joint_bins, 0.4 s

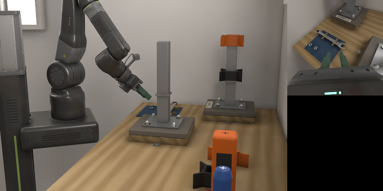R joints 43 18 125 82 35 57, 366 -123 99, 71 12 -70, 17 -98 0, 29. Torso joints 385. Camera -20 -1540 438, 25 94 -23, 97 -26 -1

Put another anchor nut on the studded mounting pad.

68 143 126 158 119 107 68 128
